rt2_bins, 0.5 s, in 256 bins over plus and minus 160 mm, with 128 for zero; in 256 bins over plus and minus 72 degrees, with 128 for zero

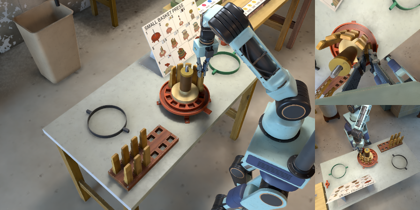R 431 -198 186, 1 1 -100, -66 -75 -1, 11. Base. Camera 77 817 1176, 33 -56 -76, -87 -50 -1

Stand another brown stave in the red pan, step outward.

0 128 128 128 128 128 128 199 128 128 128
